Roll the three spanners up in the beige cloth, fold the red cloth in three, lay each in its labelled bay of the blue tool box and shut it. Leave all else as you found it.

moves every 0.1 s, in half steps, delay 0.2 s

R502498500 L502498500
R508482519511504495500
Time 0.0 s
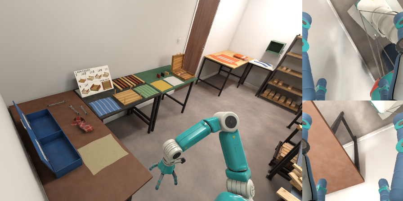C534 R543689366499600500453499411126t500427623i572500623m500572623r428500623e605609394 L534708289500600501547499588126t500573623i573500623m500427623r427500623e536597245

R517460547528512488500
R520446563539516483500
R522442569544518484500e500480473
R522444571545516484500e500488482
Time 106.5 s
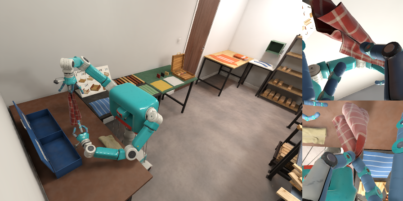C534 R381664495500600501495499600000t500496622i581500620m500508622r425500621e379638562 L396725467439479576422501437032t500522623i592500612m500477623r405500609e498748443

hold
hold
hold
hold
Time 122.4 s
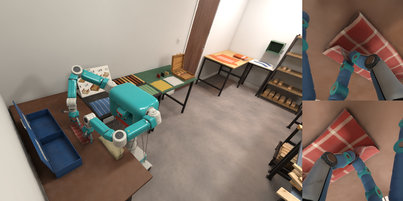C534 R365760516500600500564499577000t500496622i583500619m500508622r425500621e358668576 L404760477483598505430491429000t500502624i575500622m500495627r417500619e476710440

R471534472 L471534472495500495500
R482520484 L484520483495500497500
hold
hold
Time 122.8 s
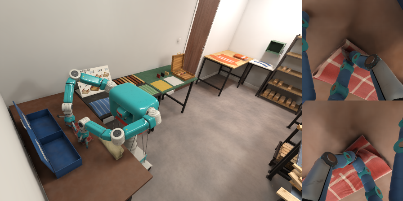C534 R359768510501600501564499577000t500496622i583500619m500508622r425500621e357673570 L398768472486599502429491430000t500502624i575500622m500495627r417500619e473711445

R500498502 L500496500
hold
hold
hold
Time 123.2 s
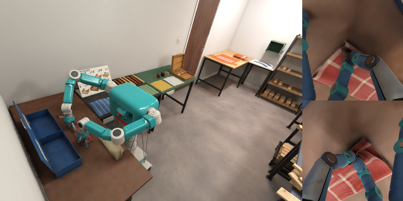C534 R359768509500600500564500577000t500496622i583500619m500508622r425500621e356673570 L398768471486599501430491430000t500502624i575500622m500495627r417500619e473711445

R498496502t500526477m500462464 L500496500t500473478m500547459
R494496501t500516486i504500497m500473477r495500498 L499496496t500484486i505500497m500534475r496500497
R490494500t500494497i507500495m500498495r487500493 L497494495t500506497i512500494m500511490r493500495
R490494500t500479501i512500491m500519501r484500490 L496494493t500524501i515500491m500485496r488500491
R492496500t500476502m500524502r487500491 L498494492t500526501i513500491m500474496
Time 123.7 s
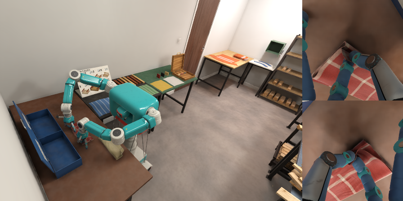C534 R359767509500600500564500577000t500495622i584500618m500507622r422500621e356673570 L397767471486599501430491430000t500503623i578500621m500495627r416500618e473711445

R494494499r489500492 L499494494t500523500m500470496r493500494
R494488499t500493500m500510501 L499484494t500508499i505500496m500482499r497500497
R492478502t500499500i503500498 L501472494t500501500i505500496m500494501r497500497
R495462503 L508454492
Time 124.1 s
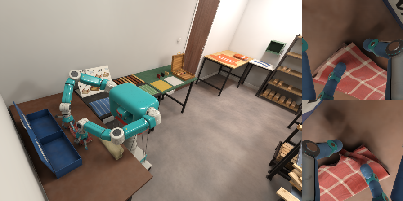C534 R356767509500600500564499577043t500471623i594500610m500527623r405500610e356674570 L397766469486599501430491430043t500530623i589500615m500474622r407500611e472711445

R500448502 L520444489m500501501
R513446493500492500500 L546452485502496498500t500499500i503500497
R526456486500480500500i502500498 L572468482501492496500i503500497
R541474474500462500500e507484476 L589482478501490496500e557494436
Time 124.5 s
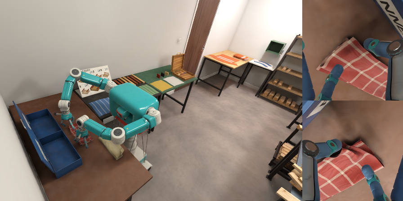C534 R356758509500600500564500577044t500471623i595500610m500529623r403500608e357671573 L400757467486599501430491429045t500529623i592500612m500471623r404500609e474707442

R555486463500448500500 L597488476501490494500i506500495
R564492457500442500500 L601492475501490494500
R566494456500442500500 L601490477501490494500i503500497
R566496456500442500500 L603490477501490494500i502500498
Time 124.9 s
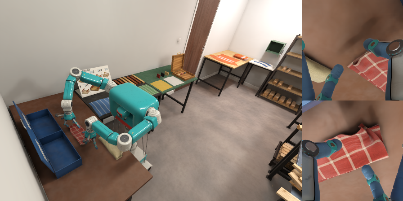C534 R365754503500600500537500593044t500471623i595500610m500529623r403500608e359667568 L419754462489599501435494424045t500529623i594500611m500471623r404500608e486705428

R566496456500442498500 L601492477501490494500
R567496454500442498500 L601492477501492494500i502500498
R566496454500442500500e521502440 L601490477501492494500i503500497
R566496454500442500500e525502439 L603490475501490494500
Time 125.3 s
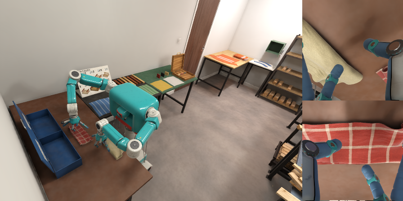C534 R382753491500600500487500599044t500471623i595500610m500529623r403500608e362669554 L445752456494600500441496419045t500529623i594500610m500471623r404500608e508705416

R567494454500442498500e524508443 L601492477501490494500
R564498459500442498500e525508447 L596496478501490494500
R557502462500446500500e525512449 L584500481501492494500
R547510471500460500500e521514458 L557518487
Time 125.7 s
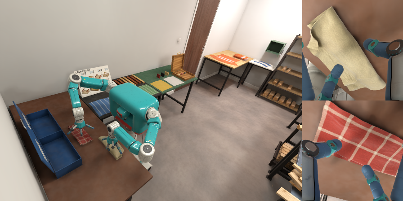C534 R395753482500600501450500587044t500471623i595500610m500529623r403500608e366669544 L464751451497600500447499416045t500529623i594500610m500471623r404500608e523704411

R531522481500476500500e514518470 L525534494500498498500
R512534491 L508524500
R503538497 L502506502
R502524502
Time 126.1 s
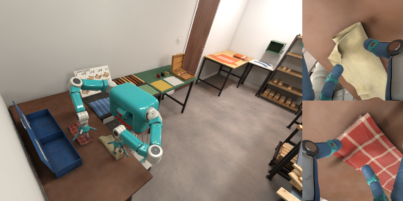C534 R403757477500600501429499571044t500471623i595500610m500529623r403500608e371672534 L475756448500600500449500414045t500529623i594500610m500471623r404500608e536705410

R500506502498500500500
hold
R500496502
R502500502
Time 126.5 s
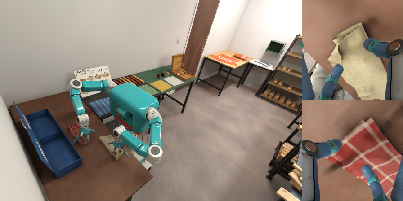C534 R403762476500600500429499571044t500471623i595500610m500529623r403500608e371676532 L475756448500600500449500414045t500529623i594500610m500471623r404500608e536705410

R502516502 L500498502
R502532500
R502534500
R502530500
R500524502
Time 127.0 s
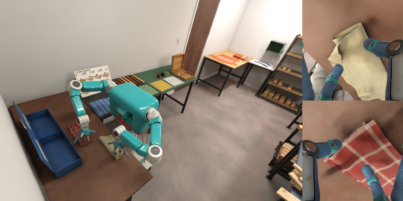C534 R403765476500600500429499571044t500471623i595500610m500529623r403500608e371678531 L475756449500600500449500414045t500529623i594500610m500471623r404500608e536705410

R502518502
R502508502
hold
hold
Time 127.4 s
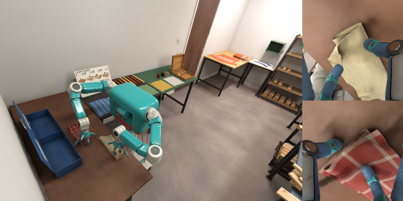C534 R403771476499600500430499571044t500472623i595500610m500529622r403500608e371681530 L475756449500600500449500414045t500529623i594500610m500471623r404500608e536705410

Rt500504500m500497501 L500498500
hold
Rt500505500m500496501
Rt500505500
Rt500505500m500501500
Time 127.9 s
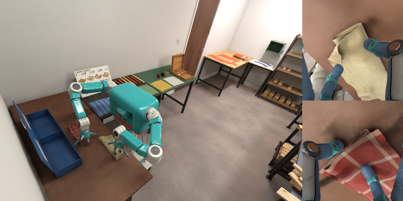C534 R404771476499600500430499571040t500475623i595500610m500528623r403500608e371681530 L475756449500600500449500414045t500529623i594500610m500471623r404500608e536705410

Rt500505500
Rt500505500
Rt500505500m500502501
Rt500505500
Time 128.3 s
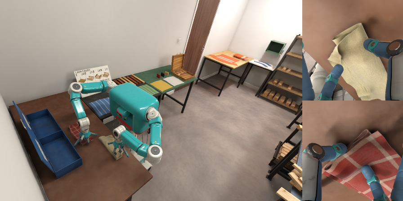C534 R404771476499600500429499571035t500480623i595500610m500528622r403500608e371681530 L475756449500600500449500414045t500529623i594500610m500471623r404500608e536705410

Rt500505500m500502501
Rt500505500
Rt500505500
Rt500505500
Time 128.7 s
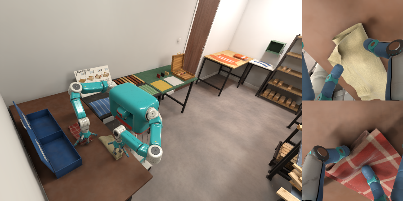C534 R404771476499600500429500571029t500486623i595500610m500529622r403500608e371681530 L475756448500600500449500414045t500529623i594500610m500471623r404500608e536705410

Rt500505500i501500499
Rt500505500
Rt500505500
Rt500505500
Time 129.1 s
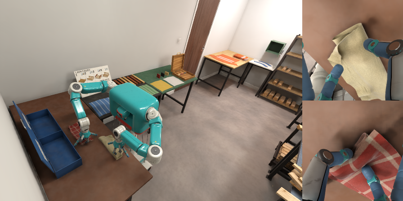C534 R404771476499600500429500571024t500491623i595500610m500529622r403500608e371681530 L475756448500600500449500414045t500529623i594500610m500471623r404500608e536705410

Rt500505500
Rt500505500
Rm500501501
Rt500508495i501500499m500488497r502500502
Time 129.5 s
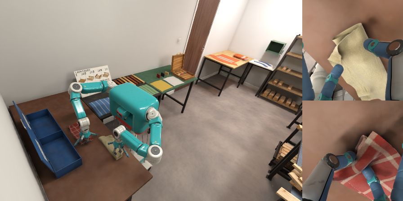C534 R404771476499600500429499571018t500498623i594500610m500529622r403500608e371681530 L475756448500600500449500414045t500529623i594500610m500471623r404500608e536705410

Rt500515488i498500501m500476490r504500504
Rt500518484i496500504m500470485r507500505
Rt500515488i495500504m500475487r506500505
Rt500513489i495500503r505500504
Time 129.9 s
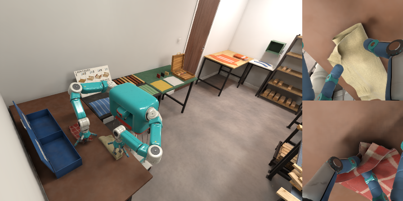C534 R403771476499600501430499571003t500505619i592500612m500521620r406500610e371682530 L475756449500600500449500414045t500529623i594500610m500471623r404500608e536705410

Ri496500503r506500504
Ri495500503
Ri495500503r505500503
Ri497500502r506500503
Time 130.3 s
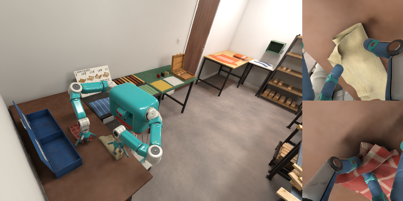C534 R404771476499600501430499571002t500506619i587500616m500521620r413500616e371682530 L475756449500600500449500414045t500529623i594500610m500471623r404500608e536705410

Ri497500502r506500503
Ri497500502r506500503
Ri499500501r505500503
Rr504500502
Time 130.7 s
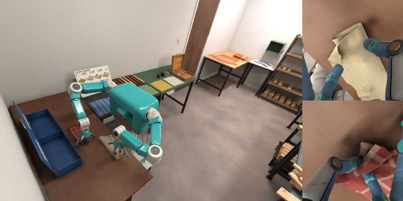C534 R404771476499600501430499571002t500506619i582500620m500521620r421500620e371682530 L475756449500600500449500414045t500529623i594500610m500471623r404500608e536705410

Ri501500499
Ri503500498
hold
hold
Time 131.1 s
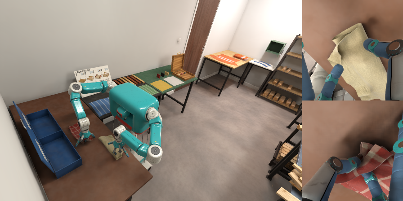C534 R404771476499600501430499571002t500506619i581500620m500521620r425500622e371682530 L475756449500600500449500414045t500529623i594500610m500471623r404500608e536705410

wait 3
R500494502
R497484505
R492472508t500514489
R491464512
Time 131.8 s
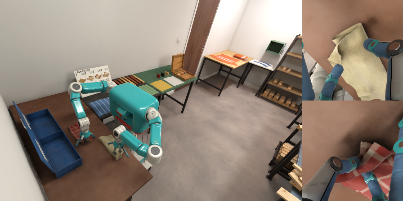C534 R403771477499600501430499571001t500506619i583500619m500521620r425500622e371682530 L475756448500600500449500414045t500529623i594500610m500471623r404500608e536705410

R487458515
R482450520m500476487
R477444524
R476440528
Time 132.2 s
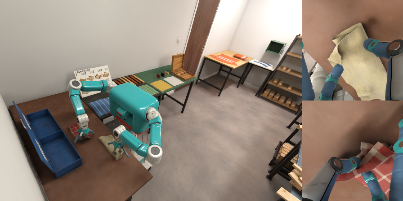C534 R400761480500600500429500571001t500506619i583500619m500520620r425500622e368675536 L475756448500600500449500414045t500529623i594500610m500471623r404500608e536705410

R476440528t500515488e489460543
R476440528
R480452521
R492476510m500475486
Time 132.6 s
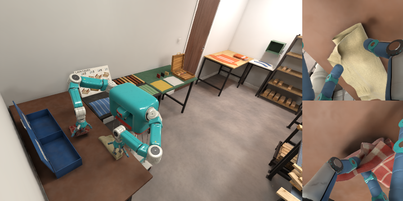C534 R395751485499600500429500571001t500506619i583500619m500520620r425500622e366669543 L475756448500600500449500414045t500529623i594500610m500471623r404500608e536705410

hold
hold
hold
hold
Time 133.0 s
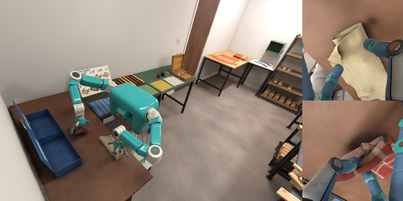C534 R393746487500600500429499571001t500506619i583500619m500521620r425500622e365666548 L475756448500600500449500414045t500529623i594500610m500471623r404500608e536705410

hold
R482470519
R463444537500500498500
R457432547
R459432546
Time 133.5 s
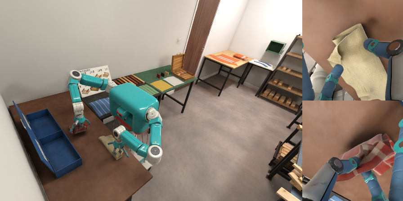C534 R390742489500600500429500571001t500506619i583500619m500521620r425500622e364665550 L475756448500600500449500414045t500529623i594500610m500471623r404500608e536705410

R458434542
R456434543
R452432544502502500500
R446430543e505482556
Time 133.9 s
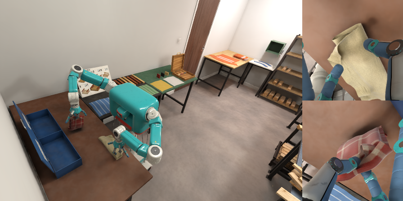C534 R381728499500600500429500571001t500506619i583500619m500521620r425500622e362660566 L475756448500600500449500414045t500529623i594500610m500471623r404500608e536705410

R441430540500504500500
R437432539500506500500
R433432540500508500500
R431430538500508502500
